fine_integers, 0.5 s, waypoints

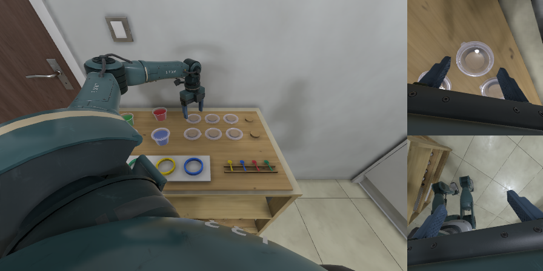R 281 -265 337, 0 0 -100, 0 -100 0, 110. L 476 518 57, -1 1 -100, 100 -3 -1, 85. Base. Head 45 43. Camera 88 59 461, 52 52 -68, 71 -71 0
28139,-26543,33723,-31414,-3,-12,11000,47608,51818,5698,-22430,-21833,28,8487,0,0,0,7862,7515

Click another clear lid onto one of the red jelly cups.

28088,-26451,33743,-31425,-3,-24,11000,47608,51818,2898,-22398,-21788,-52,8487,-11,14,1,7855,7514
